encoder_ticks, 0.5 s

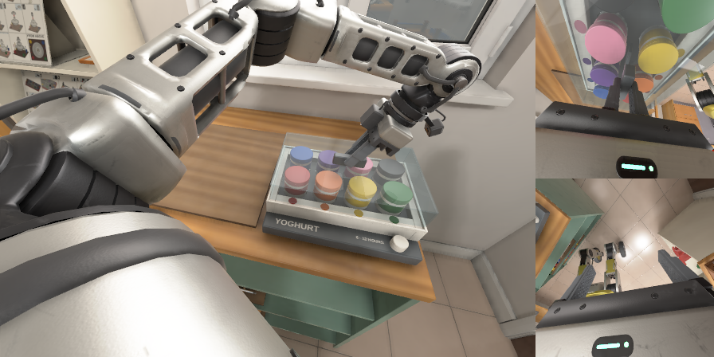R joints 151 69 -121 122 -60 102 -129, 310 -290 285, 0 0 -100, 0 -100 0, 110. L joints 106 20 -116 73 -74 101 -10, 483 188 143, -23 36 -90, -85 -53 0, 16. Torso joints 390. Base. Head 46 45. Camera 97 58 445, 49 50 -71, 72 -70 0
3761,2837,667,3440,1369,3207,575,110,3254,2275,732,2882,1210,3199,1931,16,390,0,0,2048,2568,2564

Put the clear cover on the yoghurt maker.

3761,2837,667,3441,1369,3207,575,110,3250,2277,731,2888,1207,3193,1936,7,390,0,0,2048,2568,2564
